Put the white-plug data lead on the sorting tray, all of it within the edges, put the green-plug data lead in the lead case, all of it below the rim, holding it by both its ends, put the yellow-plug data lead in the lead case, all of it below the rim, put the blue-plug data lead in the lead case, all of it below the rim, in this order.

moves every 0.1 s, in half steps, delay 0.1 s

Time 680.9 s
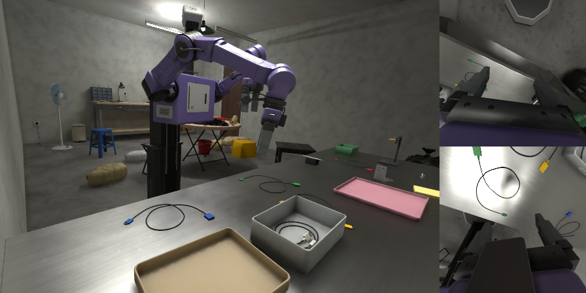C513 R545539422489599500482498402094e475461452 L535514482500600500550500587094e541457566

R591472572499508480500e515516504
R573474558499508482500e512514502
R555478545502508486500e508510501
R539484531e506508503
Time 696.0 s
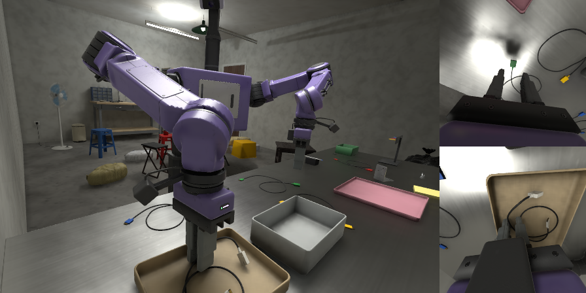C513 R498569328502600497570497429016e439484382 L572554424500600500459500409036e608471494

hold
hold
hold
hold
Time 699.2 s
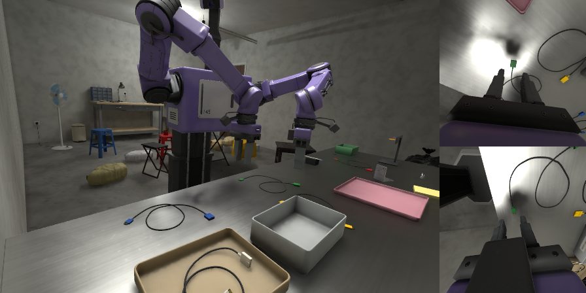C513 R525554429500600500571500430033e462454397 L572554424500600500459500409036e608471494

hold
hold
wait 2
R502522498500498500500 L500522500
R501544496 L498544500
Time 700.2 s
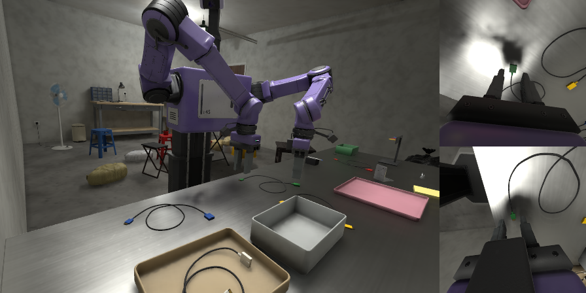C513 R526566428499600500572500431033e468459396 L572566424500600500459500409036e609476491

R500540500 L498542500
R500522500500500498500
hold
R500502500500500498468 L500502500500500500464
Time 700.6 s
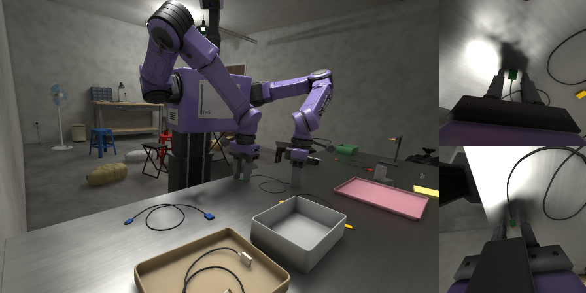C513 R526571428500600500572500431030e470462395 L572571424500600500459500409036e609479489

hold
hold
hold
hold
hold
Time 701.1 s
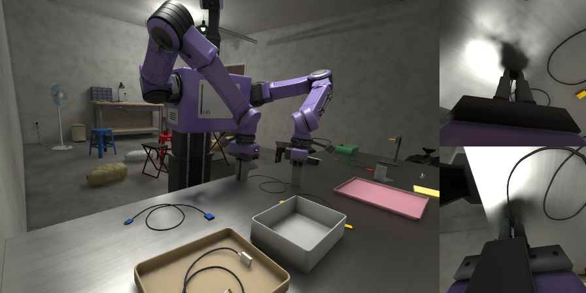C513 R526571428500600500572500431011e470462395 L572571424500600500459500409016e609479489

hold
hold
R500502498
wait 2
R500478498 L502478500
R500452498 L502452500
R502412498e457458508 L500410498
R500380500e443450512 L498380500
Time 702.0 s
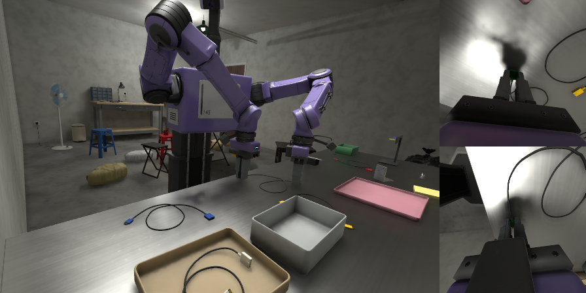C513 R526563427501600500572499431011e467459396 L572563424500600500459500409016e609476491

R500358500e433444515 L498356500
R498350498e430446520 L498348498500500500500
R497352480e428454518 L494350489500494500500
R498360456e427468514 L490360475498486500500
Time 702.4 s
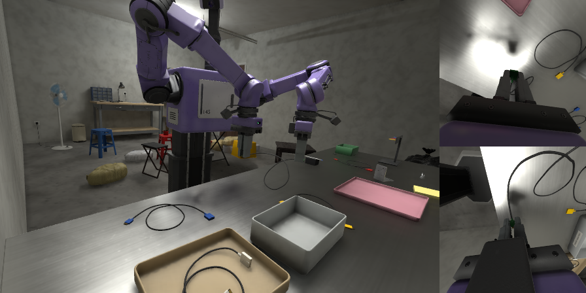C513 R526543427501600499572499431011e456450398 L572543423500600499460499408016e607466496

R497386420502498502500e432488501 L482386456496474501500
R496416387e442508488 L477418439496464501500
R495446361500496502500e453522478 L473448423494456501500
R495468347e464530475 L472468415492452501500
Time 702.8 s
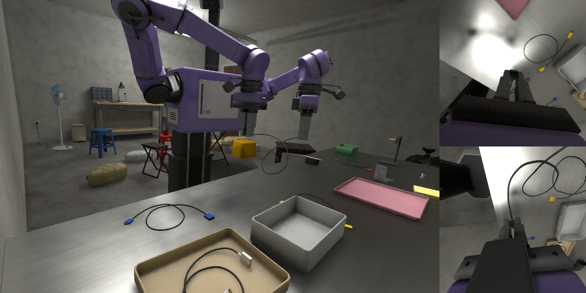C513 R525527410500600501573500432011e446450397 L568527414500600497478497402016e602460493

R496480343e474534475 L470478413490450503500
R496482341498496500500 L468482414490448503500
R496484343 L465482412490448503500
R498484341 L463482406490446503500
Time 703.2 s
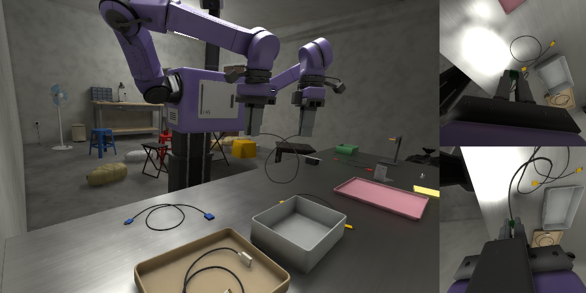C513 R525524386500600501575500433011e443455394 L564524400500600493506493400016e596460483

R500484340500498500500 L460484403490446503500
R504484340498496500500e533534479 L458484399491446505500
R506484342e546538479 L457482397489446506500
R509484349498496500500e556540482 L456484399489448506500
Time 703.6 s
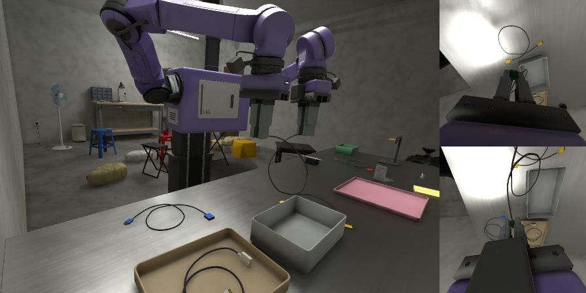C513 R526521361500600501576501435011e447460391 L557521384501599488535489407016e586462471

R508488370 L462484412491454505500
R506490396 L468488430493464505500
R503494433 L480492456494476503500
L491496477
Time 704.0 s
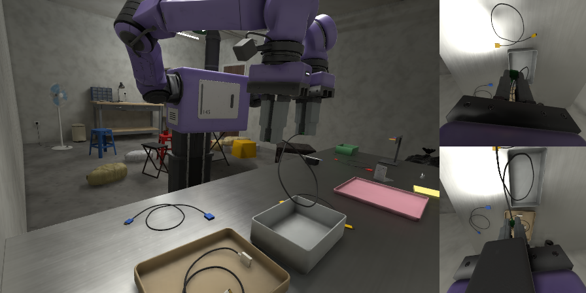C513 R527519346500600501576501435011e455465389 L553519374501599485551487415016e576465463

hold
hold
hold
hold
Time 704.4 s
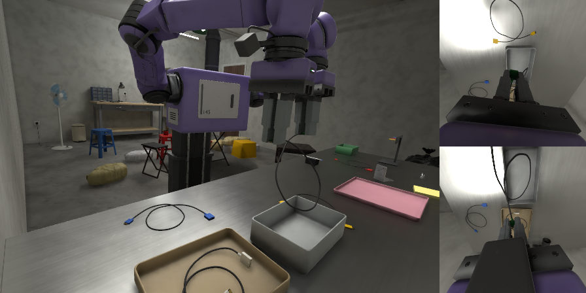C513 R527519345500600500576500435011e456465389 L553519373501599484553486416016e575465462

hold
hold
hold
hold
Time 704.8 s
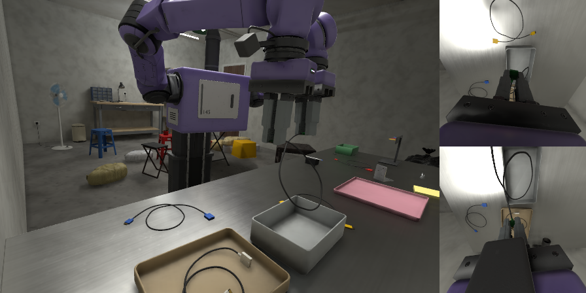C513 R527519344500600500576500435011e456465389 L553519373501599484553486416016e575465462

hold
hold
hold
hold
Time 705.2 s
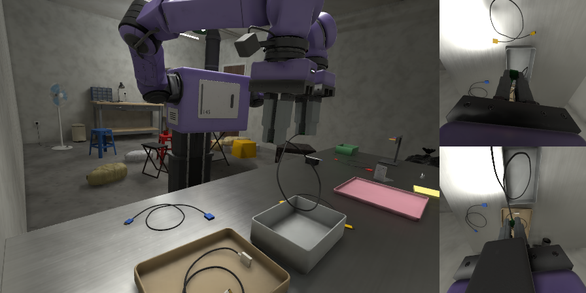C513 R527519344500600500576500435011e456465389 L553519373501599484553486416016e575465462

hold
R502522500 L500522500
R502548500 L500548500
R502582500500498500500 L500582500
R504604497 L501602496
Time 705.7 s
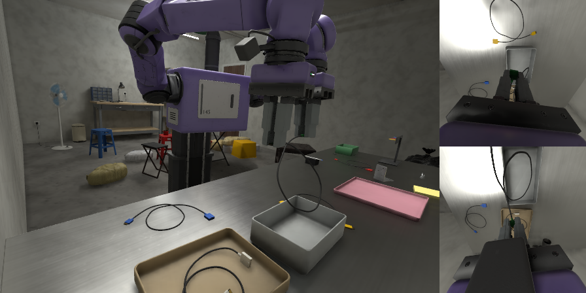C513 R527523344500600500576500435011e456467388 L553523373501599484553486416016e576468462

R512610496e508548483 L506608487
R521604493 L511604476
R531596492 L516596468
R535592489 L519592461498498500500
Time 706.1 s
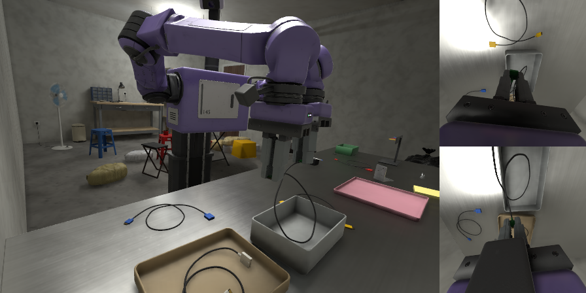C513 R530541343500600501577501436011e459474386 L554541370501599485553487416016e576476459

R533588491 L517590461
R527586494498498498500 L515588466
R518584501 L507586477
R511582507 L502582484
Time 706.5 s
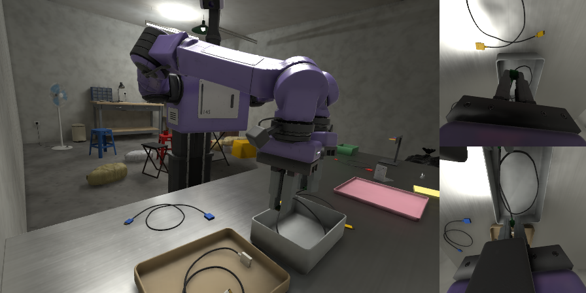C513 R534553342500600500577500436011e465482386 L556553365501599485554487417016e572487454

R505576507500498500500e508542497 L499576492500498500500
R501570508500498500510 L497568494500498500510
R501550506500498500509 L497550496500498500509
R501530504 L498530498
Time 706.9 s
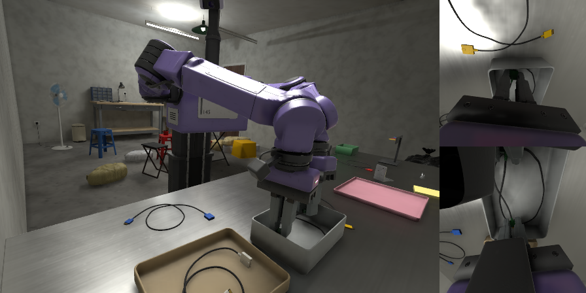C513 R535566344500600500578500437020e466487385 L556566364501599485554487417025e569494453

hold
hold
L500502500
hold
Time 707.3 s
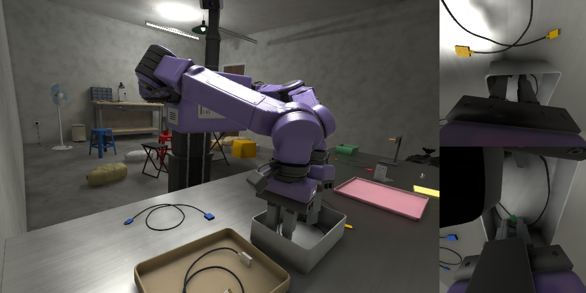C513 R535568344500600500578500438020e466488385 L556567364501599484555486417025e569495453

hold
L500502500
hold
hold
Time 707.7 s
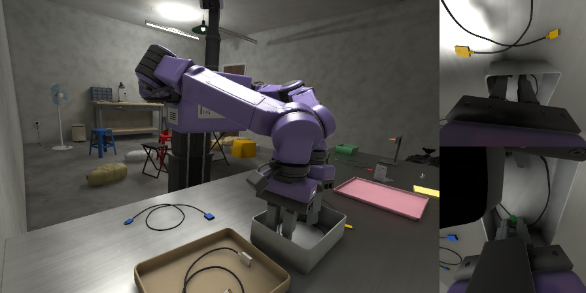C513 R535568344500600500578500438020e466488385 L556567363501599485555486417025e569495453

hold
R500478500 L500480500
R500450500500502500500 L500454500
R505412503500508500500 L503414504500502500500
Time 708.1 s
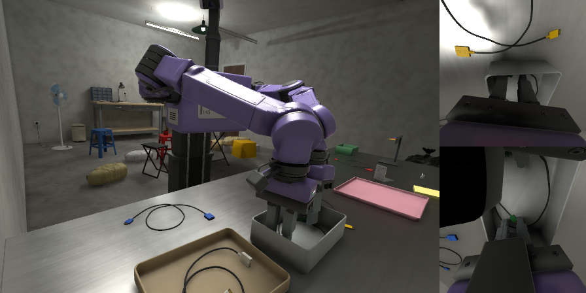C513 R535567344500600500578500437020e466487385 L556566363501599485554486417025e569493453

R514388512500518500506 L506386517500506500505
R534402530500542500500 L517382548504520497500
R557434547500566498509 L529394581505534495504e581400557
R575474560500586498500e552476525 L540418612509546495500
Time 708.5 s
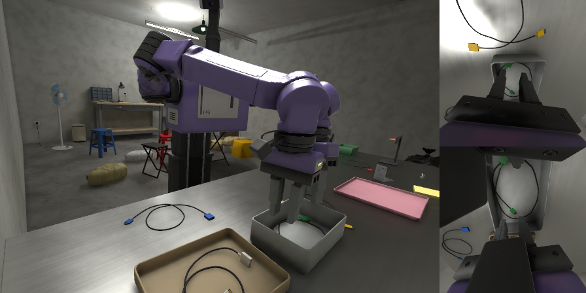C513 R538552346501600500569499428031e467478387 L557551367501599485550486415034e577481457

R584496565500598498505 L549436631511554494505
R586510569500602498500 L550448640513556494500
R586512569500602498505 L550452644514558496505
R586514569501602496500 L549454647514560496500
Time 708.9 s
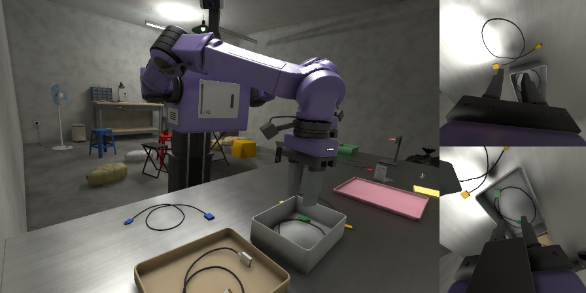C513 R551551356501600499525499403041e478476393 L564540386501599489524489404044e592469472

R586514567501602496505 L551454646514560498504
R584514567501602496500 L550454644514560498500
R582514565501600496500e567516549 L548456639512558498500
R571512557499586496500e561518544 L541462619512550498500
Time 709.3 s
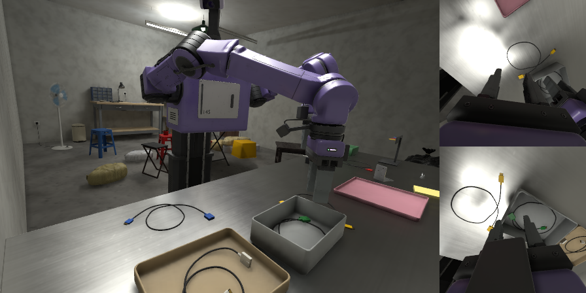C513 R565553368502600499465500406046e489477400 L573532411500600496489496401048e602462490

R557508547499568496500e545520534 L532470597510540499500
R536506529500544498500e530516524 L519482562508526501500
R518504516502524498503 L511492533504514501503
hold
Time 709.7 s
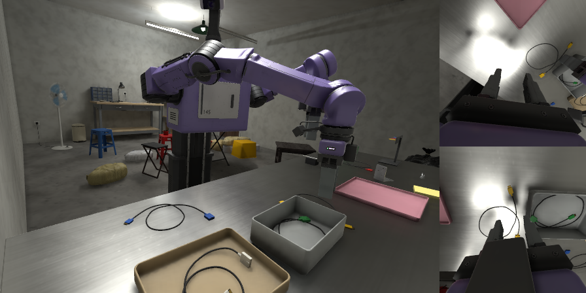C513 R573554374503600498438500421049e495480405 L577528423500600499472499404051e606461501

R502500500 L501500504502502500500
R500500500500500500500
hold
hold
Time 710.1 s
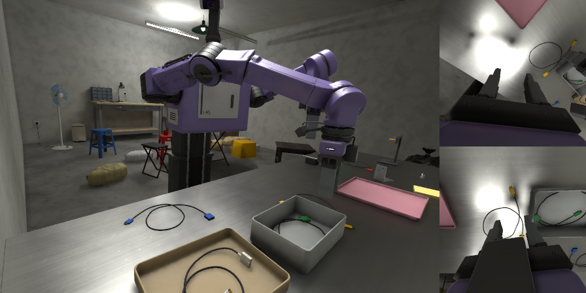C513 R573554374503600498437501422049e495480405 L577528424500600500471500404051e606461501

hold
R500520498500498500497
R500544498500498500496
R498566498
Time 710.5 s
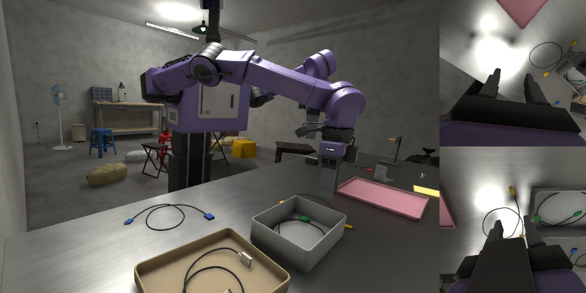C513 R573557374503600498438500422045e495481405 L577528424500600500471500404051e606461501

R498578498500498500500
R498572498
R500562498
R500540500
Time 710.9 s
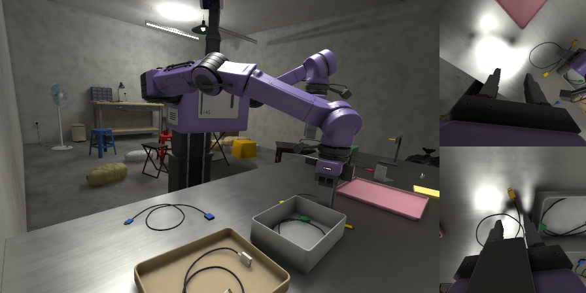C513 R572569374503600498438501421045e497488405 L577528423500600500471500404051e606461501

hold
hold
R500502500500498500460
R500500500500498500460
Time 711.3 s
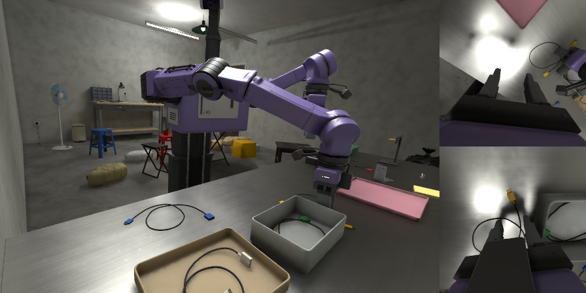C513 R572571374503600498439500421043e497489405 L577528423500600500471500404051e606461501

R500500500500500500460
R500500500500500500488
hold
hold
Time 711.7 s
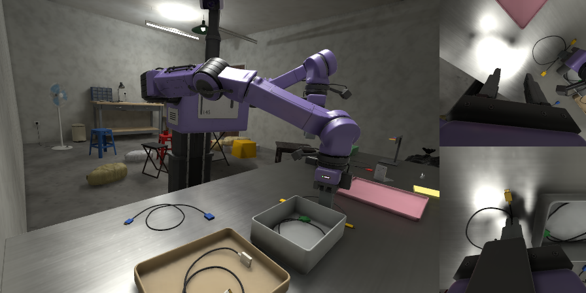C513 R573571374503600498439500421003e497490406 L577528424500600500471500404051e606461501

hold
hold
R498500502
hold
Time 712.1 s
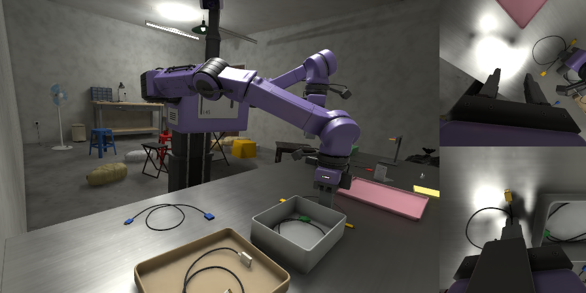C513 R572571374503600498439501421003e497489405 L577528424500600500471500404051e606461501

hold
hold
hold
R500478500
R500450500
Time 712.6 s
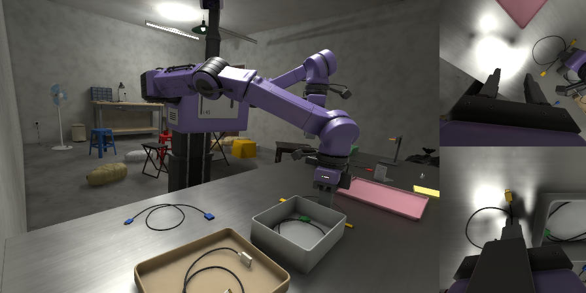C513 R572570374503600498439500421003e497489405 L577528423500600500471500404051e606461501

R500410500498500498500
R500380500
R500358500497500496500
R500348500e476428503
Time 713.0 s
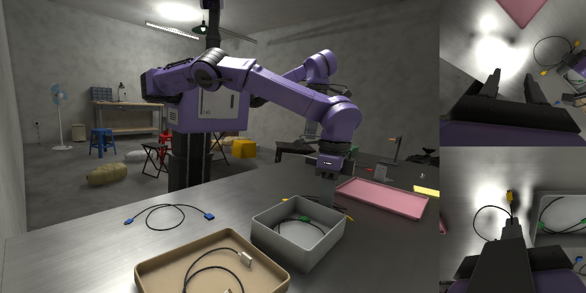C513 R573554374504600497439500421003e495479405 L577528423500600500471500404051e606461501

R498344498500498498500
R493346495500490498500
R478362487498468500500
R463386479496442503500
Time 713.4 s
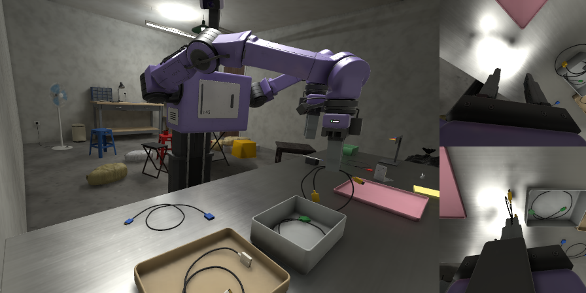C513 R572533373506600497441501419003e491468406 L577528423500600500471500404051e606460501

R449424471497420505500
R440460464495406505500
R436484462497400506500e442492460
R436496460497398506500e440500458
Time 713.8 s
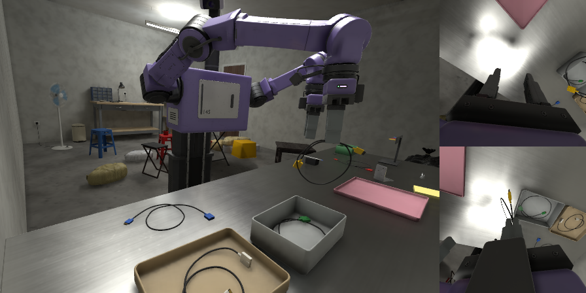C513 R563521368505600497485497401003e483464402 L577528424500600500471500404051e606460501

R436500460497398506500e442506458
R436502460497398505500e442510460
R436502462497400505500e442512462
R438502462497402505500
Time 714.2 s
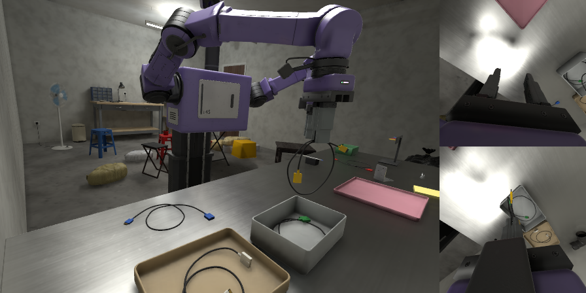C513 R555521363504600497533496406003e474465395 L577528423500600500471500404051e606460501

R445500467497414505500
R456500474499432504500
R471500484498456502500
R487500492
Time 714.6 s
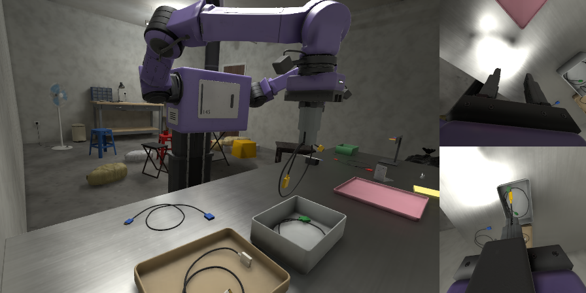C513 R546522357503600498572496431003e467466392 L577528423500600500471500404051e606460501

hold
hold
hold
hold
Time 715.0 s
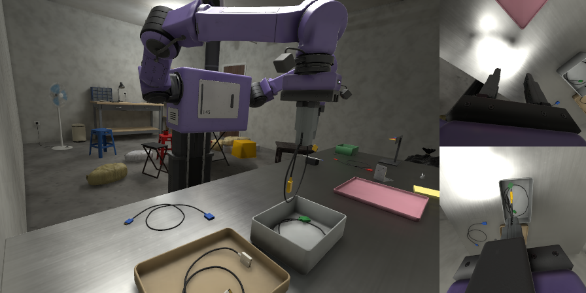C513 R546522357503600498575496434003e467467391 L577528423500600500471500404051e606460501

hold
hold
hold
hold
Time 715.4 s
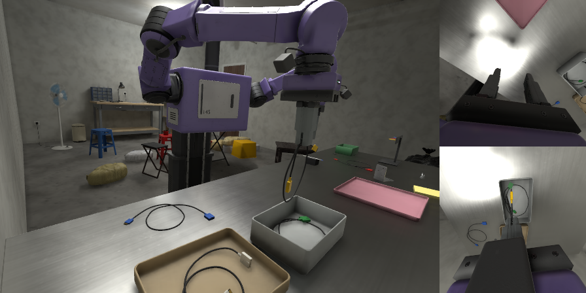C513 R546522357503600498575496434003e467467391 L577528423500600500471500404051e606460501

hold
R505516507498494500500
R510538513498490498500
R510570513498490498500
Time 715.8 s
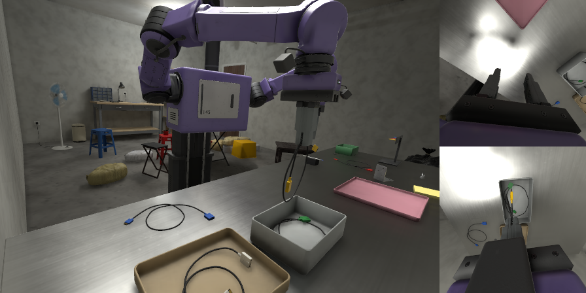C513 R546523357503600497576496435003e467467391 L577528423500600500471500404051e606460501

R509592507e498538484
R507604493e506548483
R509604479e514556486
R511596466
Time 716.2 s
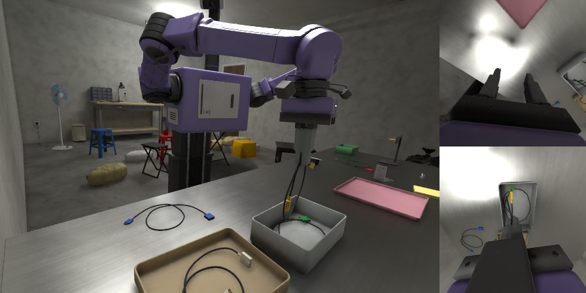C513 R548536358504600497578495437003e468474389 L577528424500600500471500404051e606460501

R514588458
R514582454
R514580454
R511578460
